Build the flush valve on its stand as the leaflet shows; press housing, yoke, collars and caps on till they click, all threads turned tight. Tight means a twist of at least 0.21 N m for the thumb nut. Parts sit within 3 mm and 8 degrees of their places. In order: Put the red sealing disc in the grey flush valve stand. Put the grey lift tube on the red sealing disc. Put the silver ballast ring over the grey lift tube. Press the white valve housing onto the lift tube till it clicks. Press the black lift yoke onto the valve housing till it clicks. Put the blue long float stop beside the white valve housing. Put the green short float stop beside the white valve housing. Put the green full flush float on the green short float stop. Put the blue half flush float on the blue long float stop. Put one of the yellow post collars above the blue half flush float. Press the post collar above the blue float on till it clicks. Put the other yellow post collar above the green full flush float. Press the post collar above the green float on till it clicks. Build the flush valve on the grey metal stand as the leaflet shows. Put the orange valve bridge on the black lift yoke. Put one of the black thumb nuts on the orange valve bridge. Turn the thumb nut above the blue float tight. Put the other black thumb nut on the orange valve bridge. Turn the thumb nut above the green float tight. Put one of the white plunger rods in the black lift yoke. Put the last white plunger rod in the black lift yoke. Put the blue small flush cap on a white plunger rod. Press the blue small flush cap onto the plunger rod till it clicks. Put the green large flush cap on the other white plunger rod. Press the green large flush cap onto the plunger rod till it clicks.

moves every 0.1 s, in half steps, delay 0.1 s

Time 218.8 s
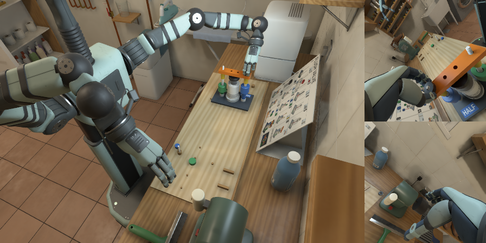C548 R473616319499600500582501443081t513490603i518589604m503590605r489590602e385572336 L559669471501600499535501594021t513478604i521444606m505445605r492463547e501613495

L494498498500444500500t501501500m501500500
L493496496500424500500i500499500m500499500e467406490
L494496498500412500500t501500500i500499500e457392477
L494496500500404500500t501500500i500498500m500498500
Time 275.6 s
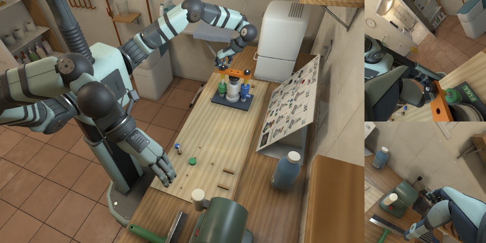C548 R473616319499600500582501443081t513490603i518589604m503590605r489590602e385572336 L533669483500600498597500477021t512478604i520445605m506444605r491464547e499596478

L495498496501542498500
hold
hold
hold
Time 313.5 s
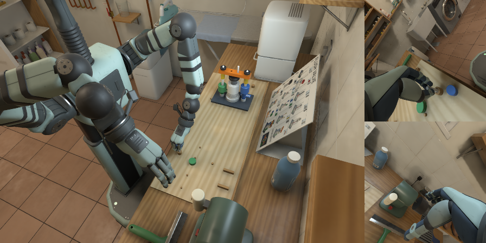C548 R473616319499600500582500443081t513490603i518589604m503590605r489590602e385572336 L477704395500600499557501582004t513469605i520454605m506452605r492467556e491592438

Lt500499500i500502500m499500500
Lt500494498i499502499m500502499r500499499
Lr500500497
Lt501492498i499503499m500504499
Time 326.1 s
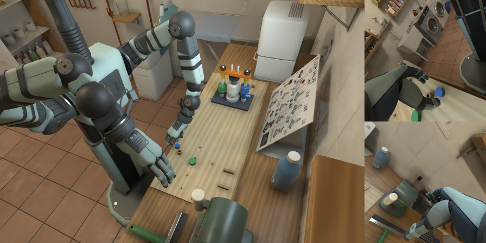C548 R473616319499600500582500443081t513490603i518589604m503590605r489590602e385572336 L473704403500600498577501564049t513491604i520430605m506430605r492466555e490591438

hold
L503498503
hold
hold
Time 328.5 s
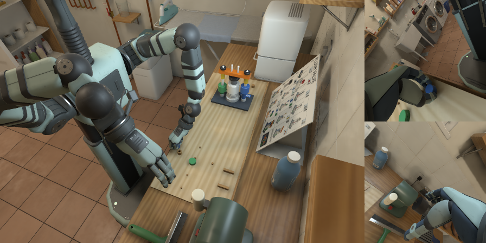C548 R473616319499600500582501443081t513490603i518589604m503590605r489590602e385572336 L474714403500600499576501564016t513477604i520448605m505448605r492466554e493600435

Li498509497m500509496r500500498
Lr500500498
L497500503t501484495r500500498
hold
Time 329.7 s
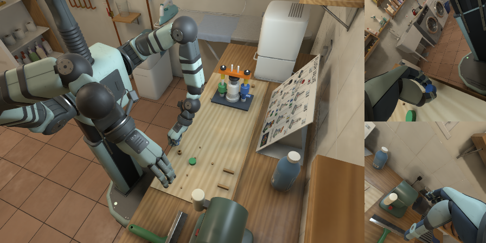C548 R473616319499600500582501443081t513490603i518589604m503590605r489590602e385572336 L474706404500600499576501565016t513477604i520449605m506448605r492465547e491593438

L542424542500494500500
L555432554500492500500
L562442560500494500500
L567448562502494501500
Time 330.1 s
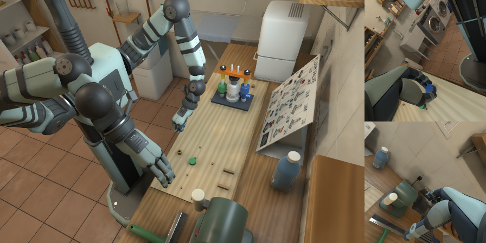C548 R473616319499600500582500443081t513490603i518589604m503590605r489590602e385572336 L482690411500600499573501568016t513477604i520449605m506448605r491464547e486580451

L569450562502494501500
L569454562500494500500
L569456564500494500500
L570456567500492500500
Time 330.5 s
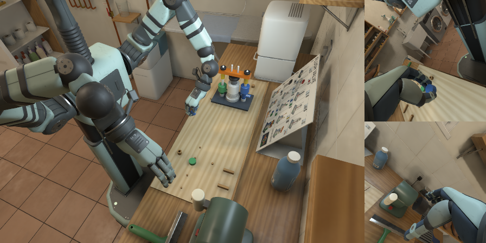C548 R473616319499600500582501443081t513490603i518589604m503590605r489590602e385572336 L496680425500600499571501571016t513477604i520449605m506448605r491464547e484575464

L571458565500492500500
L571460565500494500500
L571462565502494499500
L570460567502494499500
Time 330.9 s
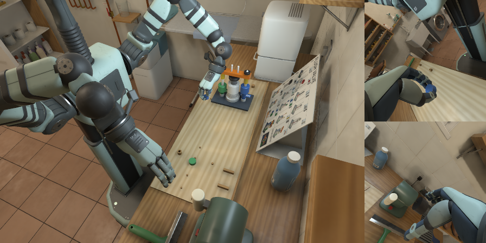C548 R473616319499600500582500443081t513490603i518589604m503590605r489590602e385572336 L513670441499600499567501575016t513477604i520449605m506448605r491464547e484576478

L570460567500494500500
L569462564500492500500
L571464565500492500500
L570464567500494500500
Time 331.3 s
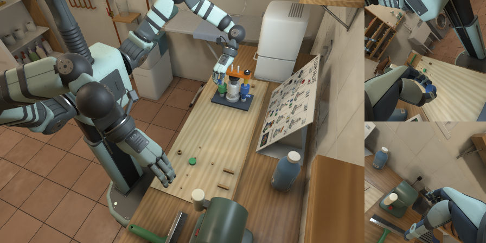C548 R473616319499600500582500443081t513490603i518589604m503590605r489590602e385572336 L526663453500600499563501577016t513477604i520449605m506448605r491464547e485580486

L570466567500494500500
L565470561501494498500
L559478553502494499500
L543496540
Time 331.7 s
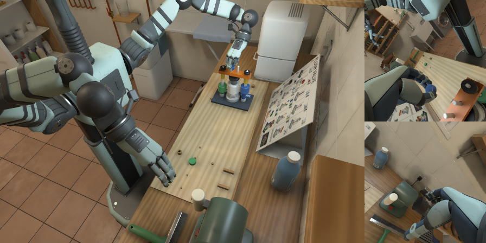C548 R473616319499600500582500443081t513490603i518589604m503590605r489590602e385572336 L542657468500600499560501580016t513477604i520449605m506448605r491464547e490591496

L528510527500498500500
L511510514
L501502504
hold
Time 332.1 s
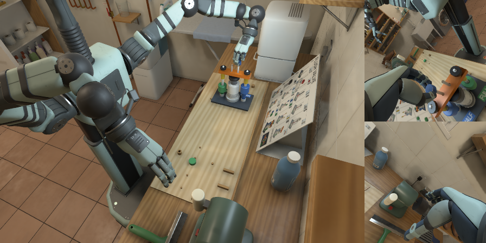C548 R473616319499600500582501443081t513490603i518589604m503590605r489590602e385572336 L549657475499600500558501581016t513477604i520449605m506448605r491464547e494599497

hold
hold
hold
L497498497
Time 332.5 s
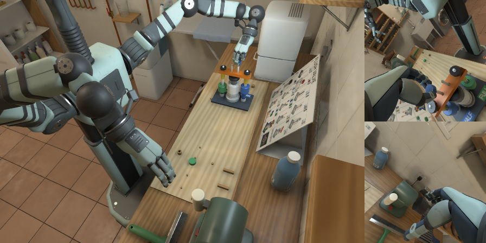C548 R473616319499600500582500443081t513490603i518589604m503590605r489590602e385572336 L549657475500600500558501581016t513477604i520449605m506448605r491464547e494599497

L495498496
hold
hold
hold
L496500499
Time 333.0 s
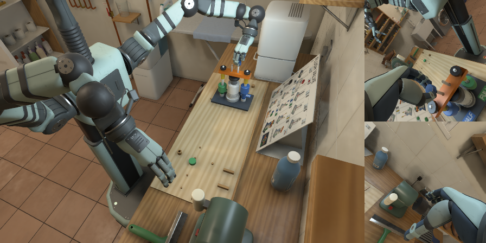C548 R473616319499600500582501443081t513490603i518589604m503590605r489590602e385572336 L549657474500600500558500581016t513477604i520449605m506448605r491464547e494599497

L496504501t500484495r500499500
L496508501
L496512501
L496512499
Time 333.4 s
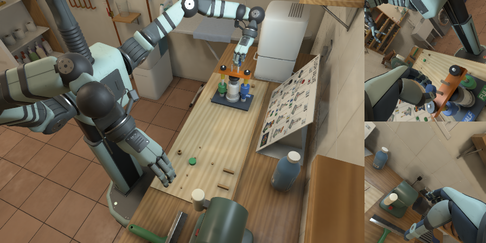C548 R473616319499600500582500443081t513490603i518589604m503590605r489590602e385572336 L549659474500600500558500581016t513477604i520449605m506448605r491464546e495599497

L496510499
L494506498
hold
hold
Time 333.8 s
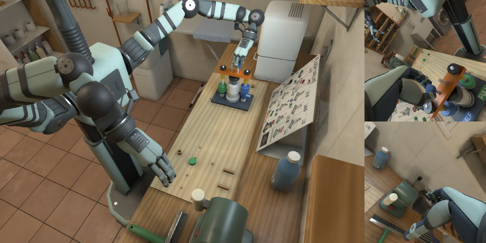C548 R473616319499600500582501443081t513490603i518589604m503590605r489590602e385572336 L549661474499600500558501581016t513477604i520449605m506448605r491463547e495600497

L496496499
hold
L498500501
L499502502
hold
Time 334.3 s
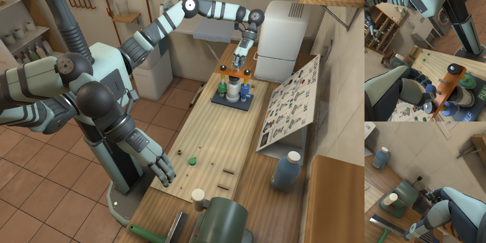C548 R473616319499600500582500443081t513490603i518589604m503590605r489590602e385572336 L549661474500600500558500581016t513477604i520449605m506448605r491463547e495600497

hold
hold
hold
hold
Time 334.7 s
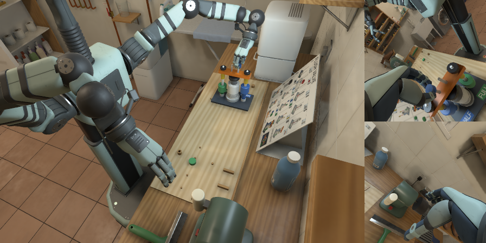C548 R473616319499600500582501443081t513490603i518589604m503590605r489590602e385572336 L549662475500600500558501581016t513477604i520449605m506448605r491463547e495601497

hold
L494496500
hold
hold
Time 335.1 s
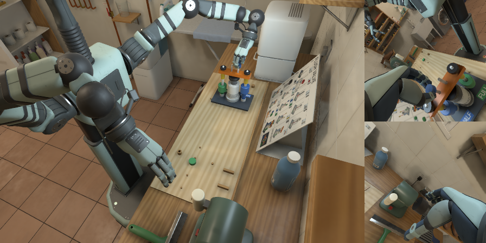C548 R473616319499600500582501443081t513490603i518589604m503590605r489590602e385572336 L549661475500600500558500581016t513477604i520449605m506448605r491463547e495600497

L496498499
Lt501488497i499506498m499507498
Lt500496499i500502499m500502499
Lt500501500i500499500m500499500
hold
Li500499500m500499500
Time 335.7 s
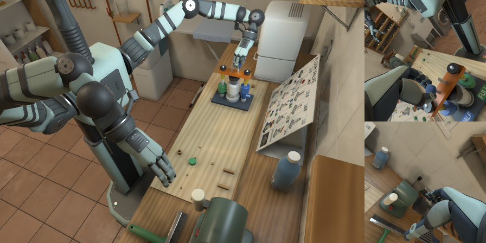C548 R473616319499600500582501443081t513490603i518589604m503590605r489590602e385572336 L549661475500600500558500581018t512478604i520448605m506447606r491463547e495600497

Lt500501500i500499500m500499500
Lt500503500i500497500m500497500
Lt500504500i500496500m500496500
Lt500503500r500500501
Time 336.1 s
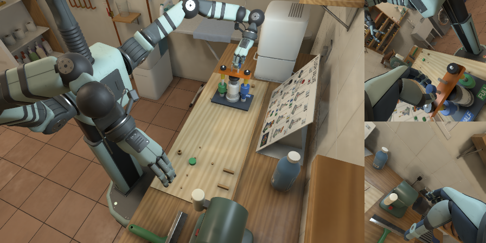C548 R473616319499600500582500443081t513490603i518589604m503590605r489590602e385572336 L549661475500600500558501581021t512479604i520446605m506445606r491463547e495600497

Lt501500500i500497500m500497500r500501504
Lt500498500r501503505
Lr501502505
Lt500499500r500501505
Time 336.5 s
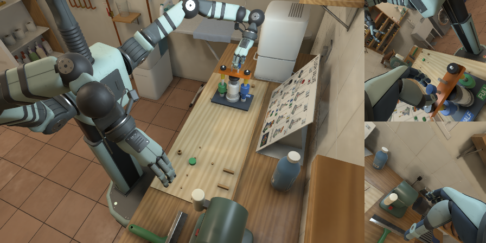C548 R473616319499600500582500443081t513490603i518589604m503590605r489590602e385572336 L549661475500600500558501581027t513481604i520442605m506441606r491465550e495600497

L496494499r500500504
L496490501
L496484501
L496482501499500498500
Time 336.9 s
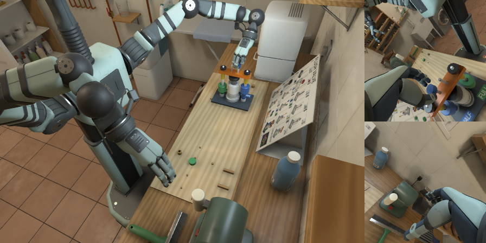C548 R473616319499600500582501443081t513490603i518589604m503590605r489590602e385572336 L549660475500600500558500581026t513480604i520442605m506441606r492466555e495600497

L496484499
L496490499
hold
hold
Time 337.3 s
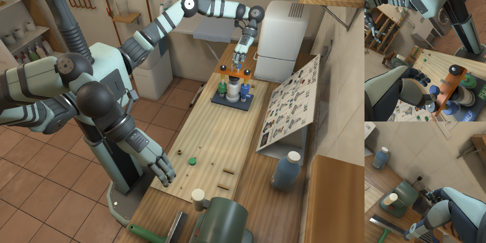C548 R473616319499600500582500443081t513490603i518589604m503590605r489590602e385572336 L549658475501600499558500581026t513480604i520442605m506441606r492466555e494599497

hold
L498500501t500497500i500504500m500504500
L498500501t500495500i500505500m500506500
L498500501i500505500
Lt500496500i500506500m500506500
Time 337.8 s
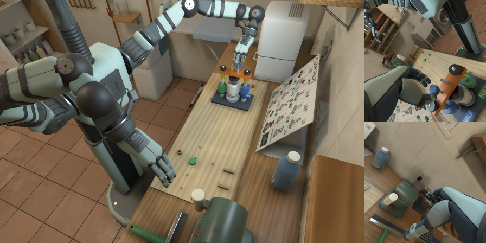C548 R473616319499600500582501443081t513490603i518589604m503590605r489590602e385572336 L550658475501600499558500581021t513478604i520444605m506444606r492466555e495600497

Lt500496500i500506500m500506500
Lt500496500i500506500m500506500
Lt500496500i500506499m500506499
Lt500496500i500506500m500506499
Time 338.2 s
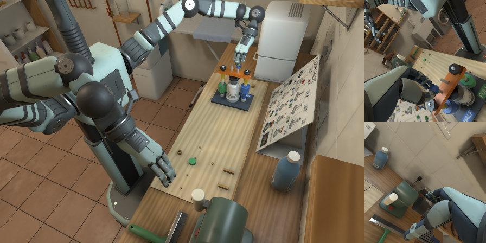C548 R473616319499600500582501443081t513490603i518589604m503590605r489590602e385572336 L550658475501600499558500581010t513473604i520451606m506451606r492466555e495600497

L496500499t500496500i500505500m500506500
Lt500496500i500504500
Lt500496500
Lt500495500
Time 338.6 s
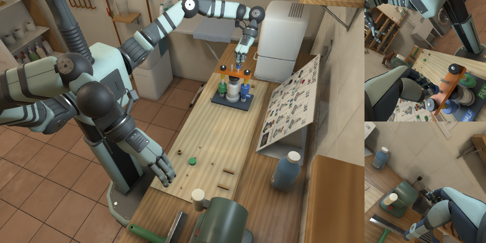C548 R473616319499600500582500443081t513490603i518589604m503590605r489590602e385572336 L550659475501600499558500581000t513469604i520457606m506458606r492466555e495600497

L494502498t500495500
L494504498t500496498i499503499m499502498
L496506499t500496498r500500498
L498510501t500493497i499504498m499504498
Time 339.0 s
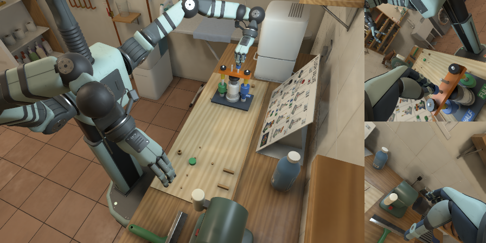C548 R473616319499600500582500443081t513490603i518589604m503590605r489590602e385572336 L550659475501600499558500581000t513466605i520458606m506458606r492466555e495600497

L498512499t501486495i498507497m500506497r500500498
L498516499m500506497r500500498
L500518500r500500498
L499518502r500500498
